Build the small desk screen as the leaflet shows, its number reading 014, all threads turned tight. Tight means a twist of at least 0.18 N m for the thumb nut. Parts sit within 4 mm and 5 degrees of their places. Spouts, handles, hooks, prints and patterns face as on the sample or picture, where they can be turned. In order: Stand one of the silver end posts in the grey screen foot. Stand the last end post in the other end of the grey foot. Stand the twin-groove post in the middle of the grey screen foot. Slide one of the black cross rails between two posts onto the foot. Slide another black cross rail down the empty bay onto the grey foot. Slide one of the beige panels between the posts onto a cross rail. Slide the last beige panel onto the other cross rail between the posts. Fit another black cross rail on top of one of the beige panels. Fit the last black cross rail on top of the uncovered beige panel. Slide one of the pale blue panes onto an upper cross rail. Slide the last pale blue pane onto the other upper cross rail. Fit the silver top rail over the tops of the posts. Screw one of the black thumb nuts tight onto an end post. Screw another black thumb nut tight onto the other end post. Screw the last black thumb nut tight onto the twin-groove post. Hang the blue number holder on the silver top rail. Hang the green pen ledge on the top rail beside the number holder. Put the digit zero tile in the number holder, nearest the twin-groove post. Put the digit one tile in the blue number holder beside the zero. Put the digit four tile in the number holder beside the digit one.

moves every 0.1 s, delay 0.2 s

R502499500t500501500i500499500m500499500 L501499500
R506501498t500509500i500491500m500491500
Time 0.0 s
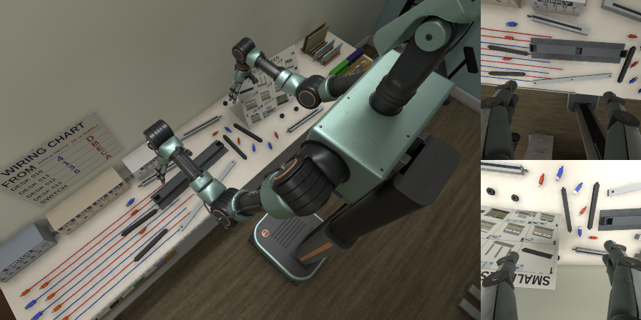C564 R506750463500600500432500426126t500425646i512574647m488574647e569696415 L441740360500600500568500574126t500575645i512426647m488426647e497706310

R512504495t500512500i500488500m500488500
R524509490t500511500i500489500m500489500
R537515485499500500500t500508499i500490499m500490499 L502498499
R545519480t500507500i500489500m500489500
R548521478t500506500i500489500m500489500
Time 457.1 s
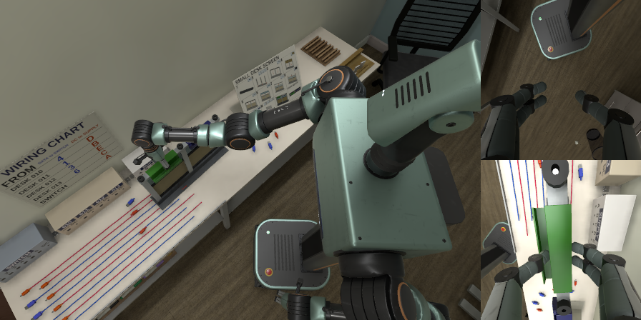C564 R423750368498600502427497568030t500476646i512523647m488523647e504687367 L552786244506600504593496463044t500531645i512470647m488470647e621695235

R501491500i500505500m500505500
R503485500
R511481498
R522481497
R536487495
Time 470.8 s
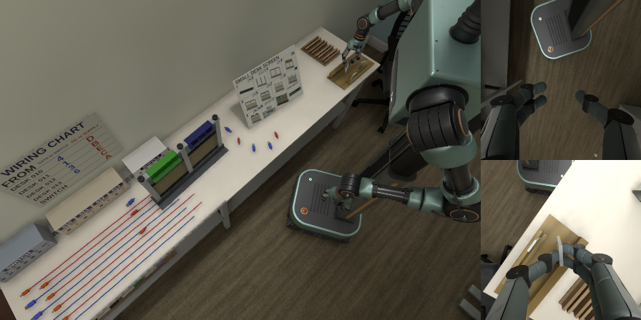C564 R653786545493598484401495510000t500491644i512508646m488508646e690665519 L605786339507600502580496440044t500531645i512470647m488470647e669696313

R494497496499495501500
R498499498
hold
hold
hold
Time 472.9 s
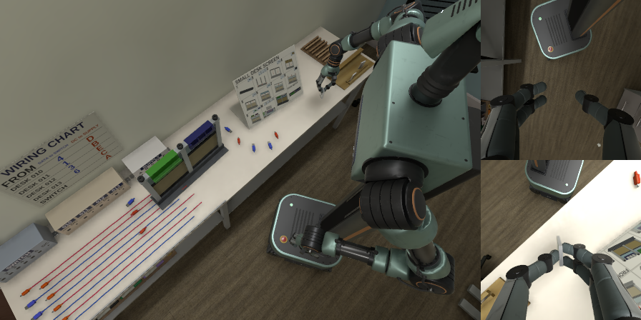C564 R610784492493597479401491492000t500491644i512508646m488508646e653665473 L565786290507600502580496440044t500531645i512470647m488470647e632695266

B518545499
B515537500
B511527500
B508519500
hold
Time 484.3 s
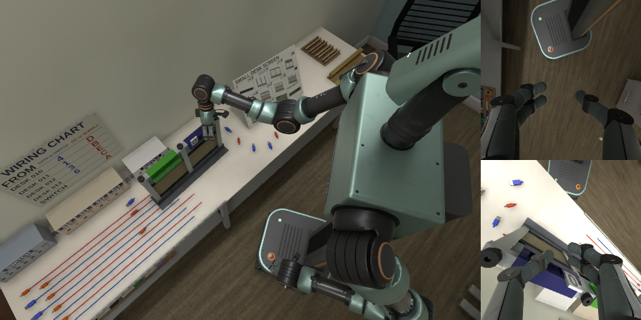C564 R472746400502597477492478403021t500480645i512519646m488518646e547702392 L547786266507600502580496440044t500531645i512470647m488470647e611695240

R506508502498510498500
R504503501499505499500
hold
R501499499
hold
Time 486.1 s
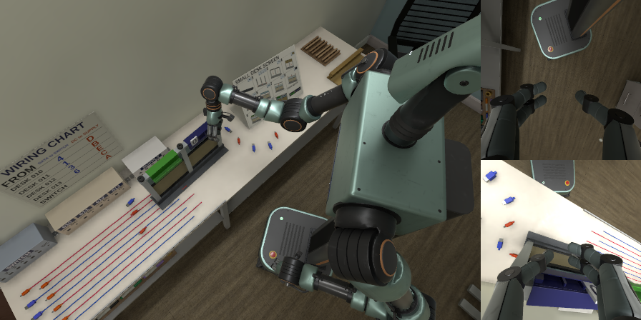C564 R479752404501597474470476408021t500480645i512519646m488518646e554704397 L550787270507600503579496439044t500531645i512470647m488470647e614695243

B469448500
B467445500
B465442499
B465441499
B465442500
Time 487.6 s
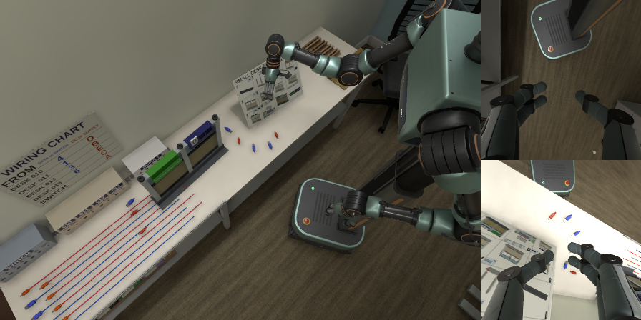C564 R536751457500596473470475408021t500480645i512519646m488518646e611704450 L607786323506600502579496439044t500531645i512470647m488470647e670695295

hold
hold
R509500505500503500500
R515503509501506499500
R526508515502511497500
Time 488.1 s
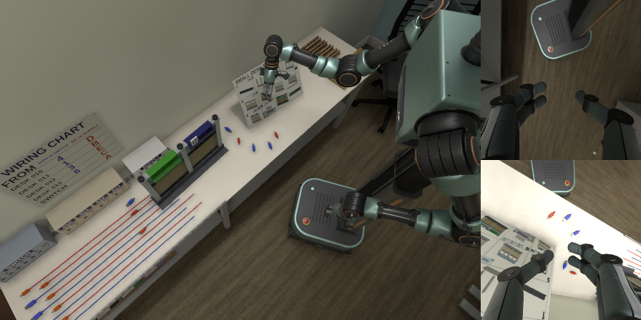C564 R535751457500596474469475408021t500480645i512519646m488518646e611704450 L606786322507600502579496439044t500531645i512470647m488470647e670695295

R536511521502515496500
R544512526502518496500
R547512528503519497500
R547513528503519497500
R545513527503519496500
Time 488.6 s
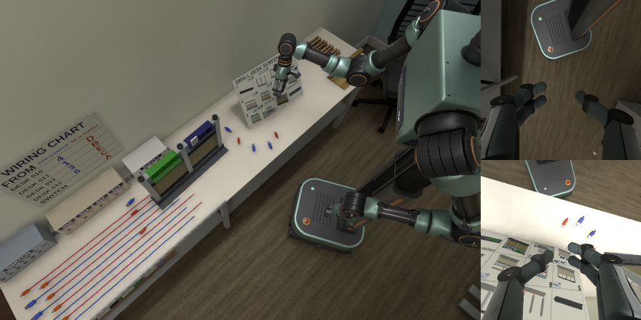C564 R552757467499597477446481418021t500480645i512519646m488518646e625710456 L606786322507600502579496439044t500531645i512470647m488470647e670695295

R545513528503519496500
R546513528503520497500
R546513528502520497500
R546513527502519497500
R546513527502519498500
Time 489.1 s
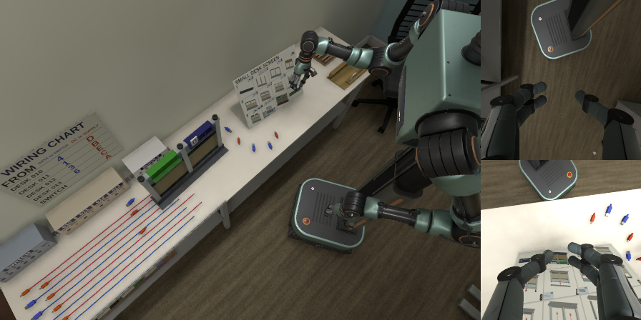C564 R576764483498599483420489442021t500480645i512519646m488518646e651711469 L606786322507600502579496439044t500531645i512470647m488470647e670695295

R545513527503519498500
R545513528503520498500
R544512527502520498500
R545512527502519498500
R546513528503520499500
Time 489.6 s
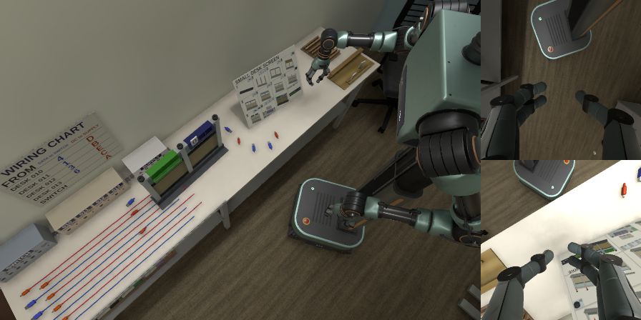C564 R600771498497599489404494473021t500480645i512519646m488518646e675699485 L606786322507600502579496439044t500531645i512470647m488470647e670696295

R545513527503520499500
R546513527502520499500
R546513528502520499500
R544513527503519500500
R545513527503520500500
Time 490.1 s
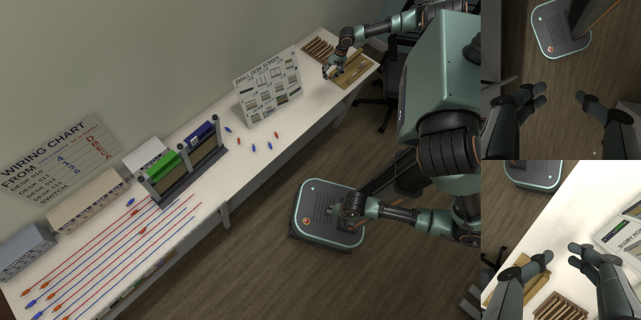C564 R624778513496600494400497509021t500480645i512519646m488518646e689678497 L606786322507600502579496439044t500531645i512470647m488470647e670695295

R545513527502520500500
R545513527502520500500
R546513527502520500500
R545512527502519500500
R544513527503519500500
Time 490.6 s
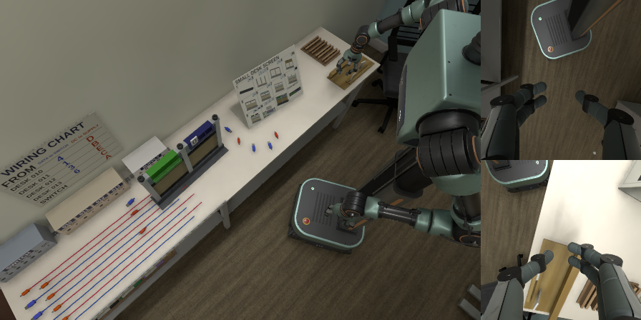C564 R647786528495600500411496544021t500480645i512519646m488518646e693667501 L606786322507600502579496439044t500531645i512470647m488470647e670695295

R541515524503518501500
R536516521502516501500
R524518515501511501500
R511518507501505500500
R504514501
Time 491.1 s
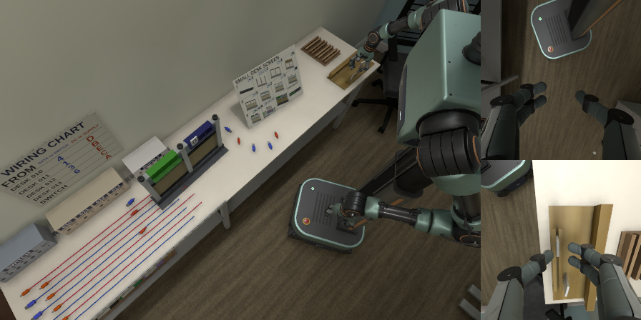C564 R668794542494600504429493570021t500480645i512519646m488518646e696672497 L606786322507600502579496439044t500531645i512470647m488470647e670695295

R501506499
hold
hold
hold
R499499500
hold
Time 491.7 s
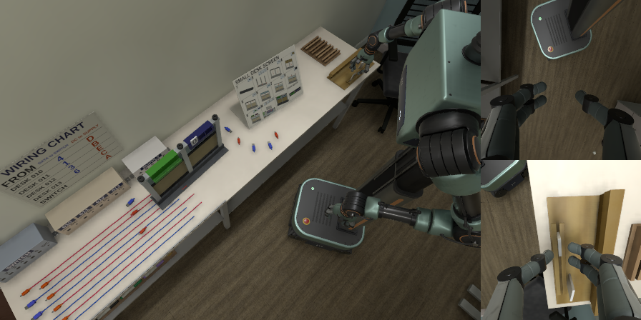C564 R670799543494600505431492572021t500480645i512519646m488518646e694680493 L606786322507600502579496439044t500531645i512470647m488470647e670695295

R499499499500501500500
hold
hold
hold
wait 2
R498499499
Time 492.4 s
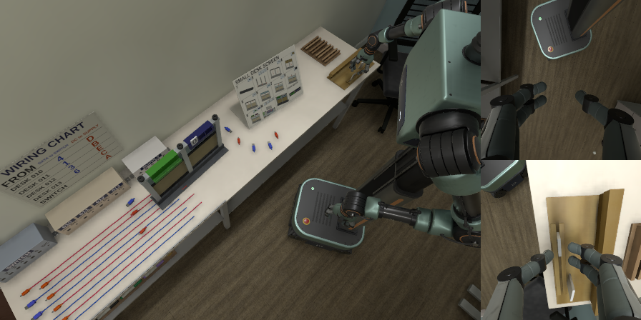C564 R670799543494600505431492572021t500480645i512519646m488518646e694680493 L606786322507600502579496439044t500531645i512470647m488470647e670695295

hold
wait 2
R499501498t500501500
R498503497t500506498i500496499m500496499
R498508497500499499500t500503500i500498500m500497500
R499511498t500505498i500496499m500496499
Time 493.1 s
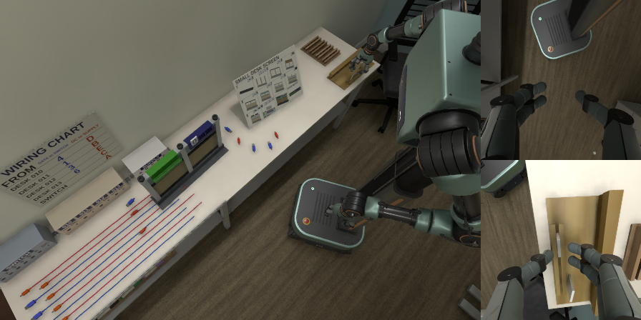C564 R670799543494600505431492572021t500480645i512519646m488518646e694681493 L606786322507600502579496439044t500531645i512470647m488470647e670695295

R498510499t500511496i500491497m500491497
R499506499t500501500i500499500m500499500
R500503499501500500500t500504499i500497499m500496499
R500502499t500493503i500500502m500499502
Rt500495502
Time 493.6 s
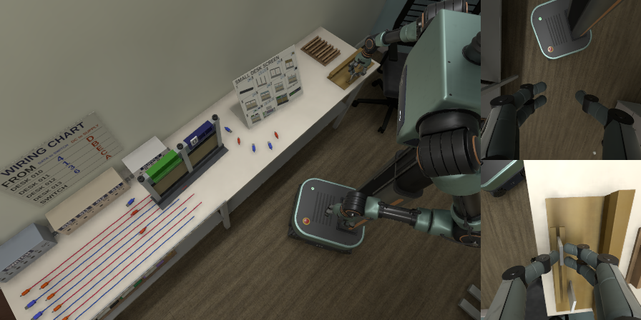C564 R669804542495600505430493571005t500490642i512512644m488511645e690686490 L606786322507600502579496439044t500531645i512470647m488470647e670695295

Ri500499501m500498501
Ri500497501m500496501
Ri500496500m500495500
Ri500496500m500495500
Ri500495500m500496500
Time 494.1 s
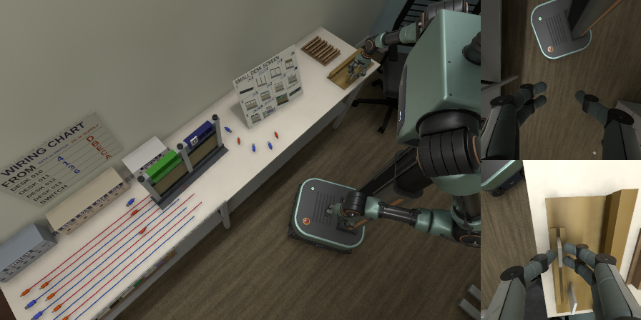C564 R669805542495600506431492572009t500484645i512511646m488510647e690687490 L606786322507600502579496439044t500531645i512470647m488470647e670695295

Ri500495500
Rt500506498i500496498m500495498
Rt500514494i500491495m500489494
R500496499t500521490i500487492m500484491
R500491499t500519491
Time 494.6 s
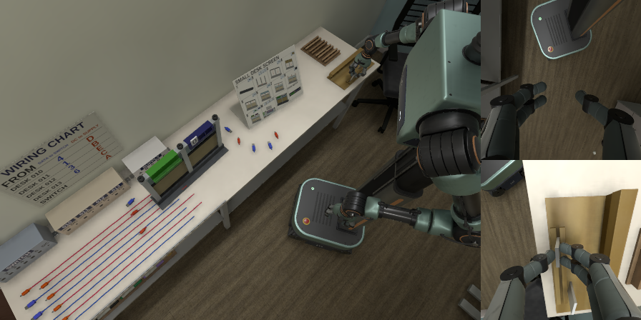C564 R669805542495600506431492572004t500484645i512505646m488505647e690687490 L606786322507600502579496439044t500531645i512470647m488470647e670695295

R498482499i500488494
R493475497
R482471491
R469471484
R458474479
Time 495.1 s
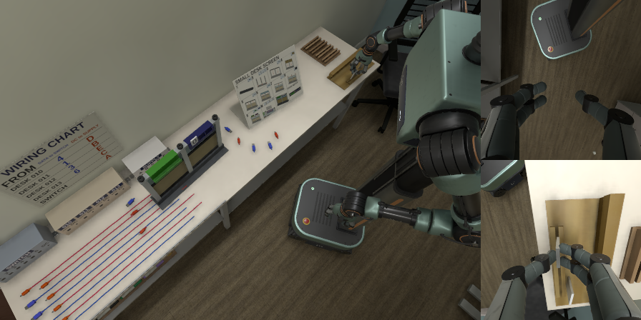C564 R668799542495600506431492572000t500487644i512504645m488504646e694679493 L606786322507600502579496439044t500531645i512470647m488470647e670695295

R453477477500499500500
R451479476
R452479476
R450478476
R451479477
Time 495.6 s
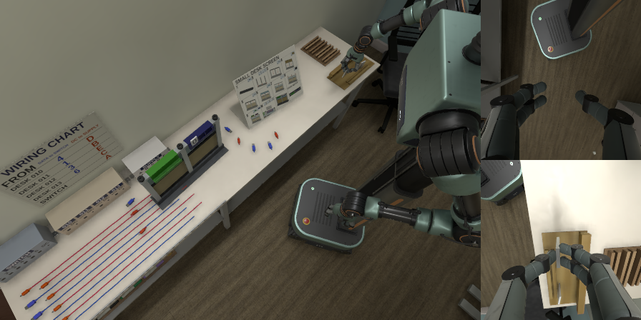C564 R650787533495600506430492571000t500487644i512504645m488504646e693666501 L606786322507600502579496439044t500531645i512470647m488470647e670696295

R450479476499499500500
R451479476
R450479476
R451479476500499501500
R450479476
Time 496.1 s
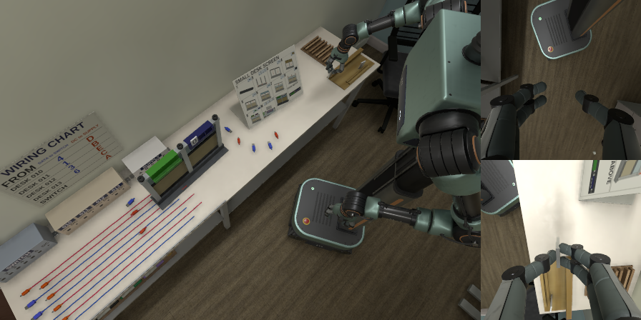C564 R622775519495600505429493570000t500487644i512504645m488504646e689673501 L606786322507600502579496439044t500531645i512470647m488470647e670695295

R452479476
R451479476
R451479476
R451480476500499500500
R452480477
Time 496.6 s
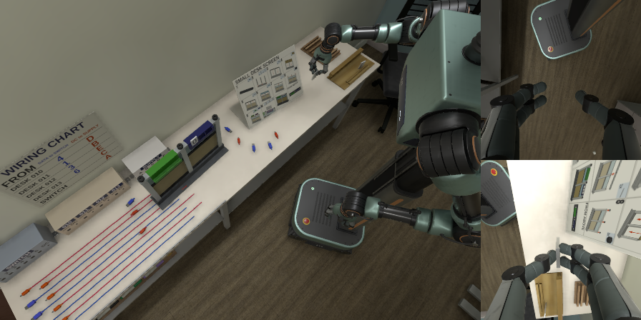C564 R596764507494600505429492570000t500487644i512504645m488504646e676695489 L606786322507600502579496439044t500531645i512470647m488470647e670695295

R452480477
R452479476
R453479476501499500500
R452479476
R453480477
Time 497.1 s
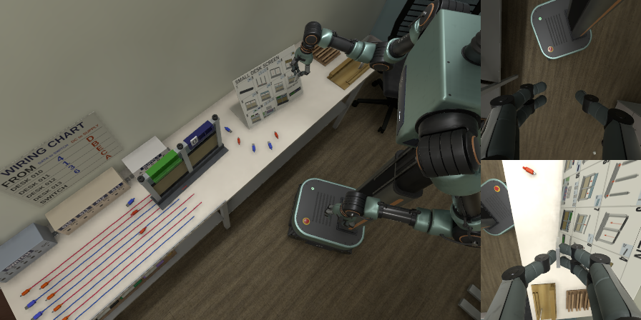C564 R570754495494600505428492569000t500487644i512504645m488504646e649710472 L606786322507600502579496439044t500531645i512470647m488470647e670695295

R455480478
R465484483500499500500
R477489488
R490494494
hold
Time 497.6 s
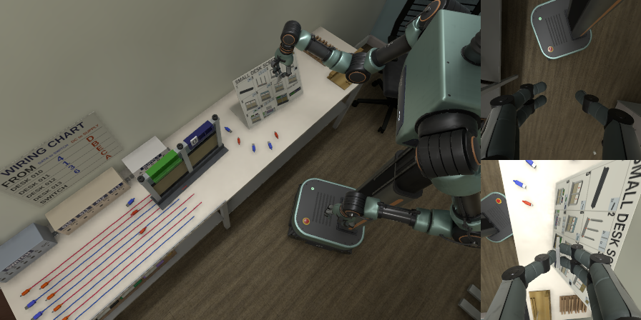C564 R548745484495600506427492568000t500487644i512504645m488504646e623709458 L606786322507600502579496439044t500531645i512470647m488470647e670695295

hold
hold
hold
R500499500
B501503500
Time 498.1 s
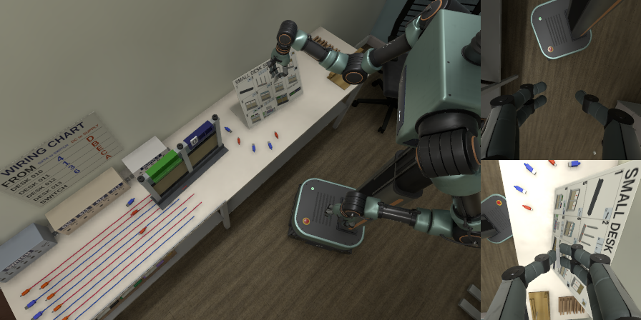C564 R544743481494600505427492568000t500487644i512504645m488504646e620708456 L606786322507600502579496439044t500531645i512470647m488470647e670695295

R501499500 B504510500
B508521500
B512532500
B516542501
B519550501
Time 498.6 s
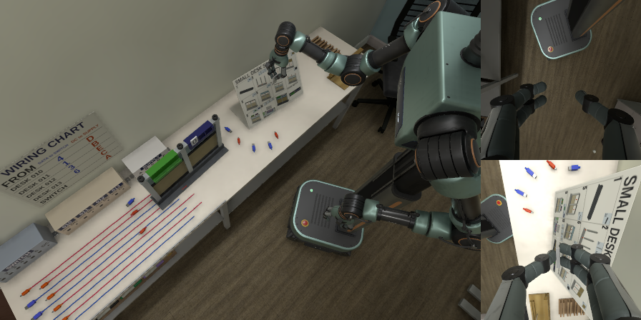C564 R542743479494600505427492568000t500487644i512504645m488504646e617708453 L604786320507600502579496439044t500531645i512470647m488470647e667695292

B522557501
B523561500
B524563500
B524564501
B523561501
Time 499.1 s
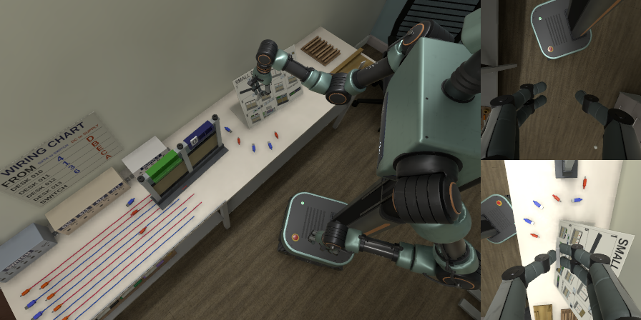C564 R524743455494600505427492567000t500487644i512504645m488504646e600708430 L586786296507600502580496440044t500531645i512470647m488470647e650695269

B522558501
B520554500
B517546500
B514537500
B511528501
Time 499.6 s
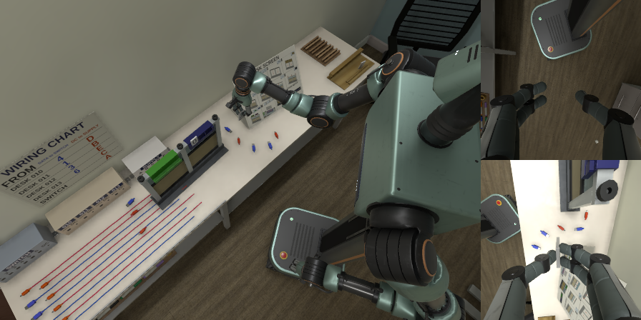C564 R501743425495600506427492567000t500487644i512504645m488504646e579708403 L564786266507600503580496440044t500531645i512470647m488470647e630695242

B506516500
hold
hold
hold
Rt500519491i500489495
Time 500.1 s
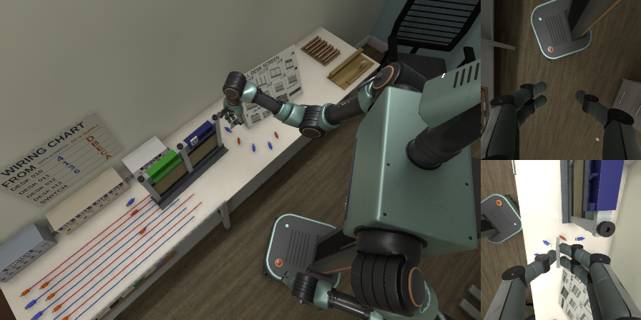C564 R495743416495600506426492567000t500487644i512504645m488504646e571708392 L558786257507600503580496440044t500531645i512470647m488470647e623695231

hold
hold
hold
hold
hold
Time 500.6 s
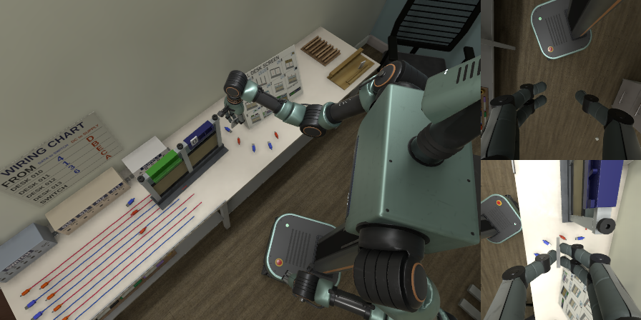C564 R495743417494600506426492567000t500487644i512505646m488504646e571708392 L558786258507600502580496440044t500531645i512470647m488470647e622695231

R495497497
R486494492
R472490483
R461486477
R454484473
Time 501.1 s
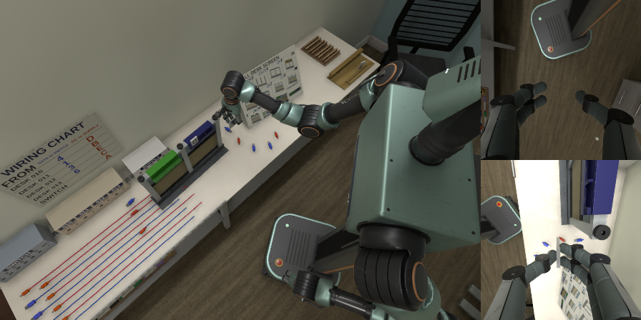C564 R491742415494600505427492567000t500487644i512505646m488504646e569707391 L558786258507600502580496440044t500531645i512470647m488470647e622695231

R454483473
R459486476
R466490482500501501500
R478497490
R488502497
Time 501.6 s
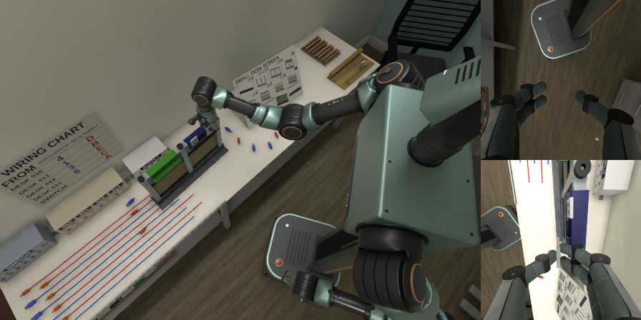C564 R468735402495600506426492567000t500487644i512505646m488504646e549694382 L558786258507600502580496440044t500531645i512470647m488470647e622695231

R496504501
R499502501
hold
R501499500
hold
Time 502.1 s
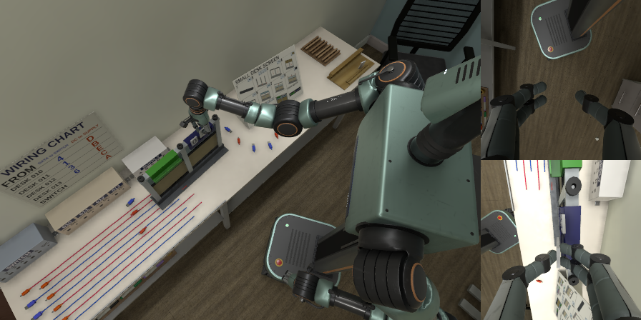C564 R463736400494600506427492568000t500487644i512505646m488504646e544688381 L558786258507600502580496440044t500531645i512470647m488470647e623695231

hold
hold
R502499501
R503499501
R504499501
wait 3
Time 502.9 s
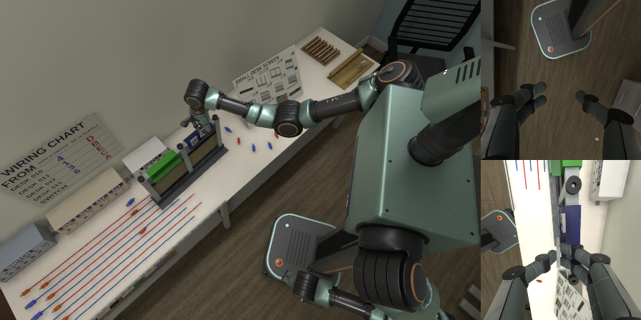C564 R464736401494600506427492568000t500487644i512505646m488504646e544689381 L558786258507600502580496440044t500531645i512470647m488470647e623695231

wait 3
R497500502499499499500
R493502503498497498500
R492502504498497498500
R494503504498498499500
R496505503499499500500
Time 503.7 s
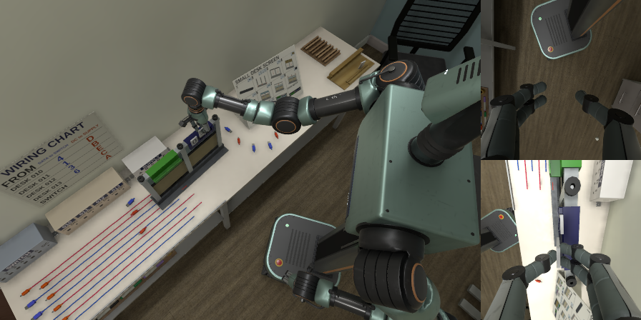C564 R462737401496600504425495566000t500487644i512505646m488504646e542686382 L558786258507600502580496440044t500531645i512470647m488470647e623695231

R499506501
R501507500
R501507500t500518491i500487494
hold
hold
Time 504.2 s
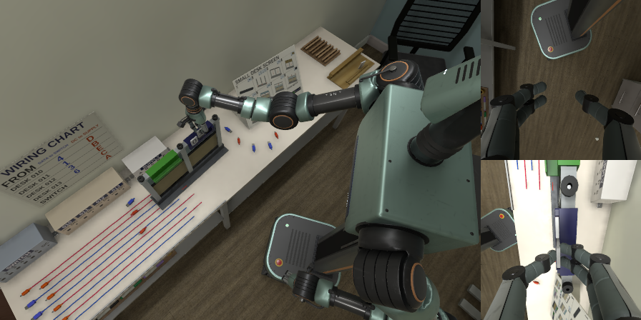C564 R460740402497600502424496565000t500487644i512505646m488504646e540682384 L558786258507600502580496440044t500531645i512470647m488470647e623695231

hold
hold
R501501500
R501503500
R501506500
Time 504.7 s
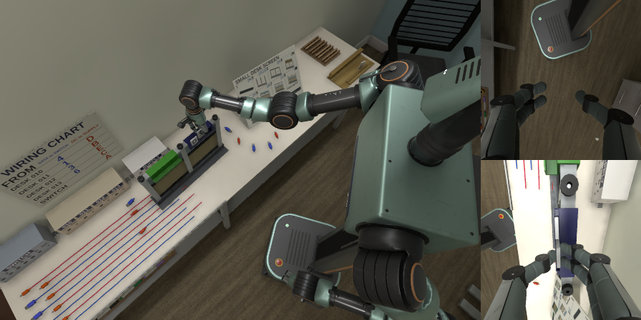C564 R460741402497600502424496565000t500487644i512505646m488504646e540682384 L558786258507600502580496440044t500531645i512470647m488470647e623695231

R501508500
R501508500
R501506500
R501503500
R502501500
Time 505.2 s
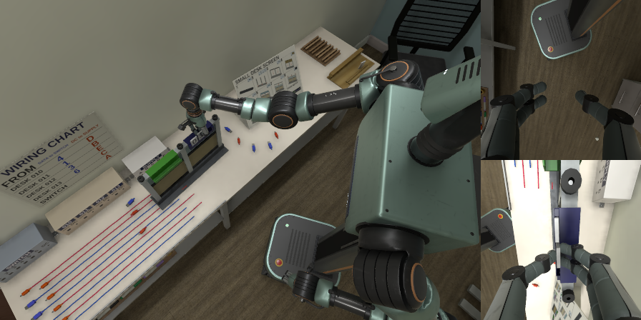C564 R460745402497600502424496565000t500487644i512505646m488504646e540682385 L558786258507600502580496440044t500531645i512470647m488470647e623695231

hold
hold
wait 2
R501499500t500511495i500492496m500491495
R501498500t500502499i500499499m500498499
Rt500499500i500501500m500501500
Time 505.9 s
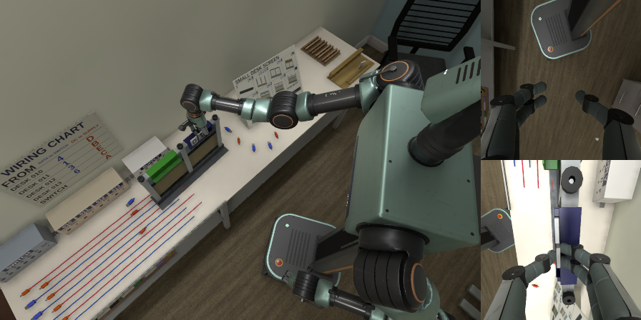C564 R460746402497600502424496565000t500487644i512505646m488504646e540682385 L558786258507600502580496440044t500531645i512470647m488470647e623695231

R501498500t500498500i500502500m500502500
Rt500497500i500503500m500503500
R501497500t500494500i500509500m500509500
R502491500t500492500i500510500m500512500
R503485501t500495501i500509501
